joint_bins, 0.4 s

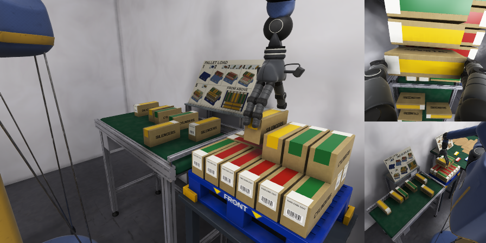R joints 84 104 -110 97 -64 -2 -71, 344 -876 192, 0 1 -100, -89 45 0, 152, tips 0 -96 173, 15 96 174, -15 96 174. Torso joints 919. Base. Camera -343 -879 372, 87 39 -30, 41 -91 -2

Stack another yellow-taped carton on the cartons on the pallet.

129 122 112 121 143 128 129 255 128 128 128 128 128 128 128 128 128 128 128 128 128
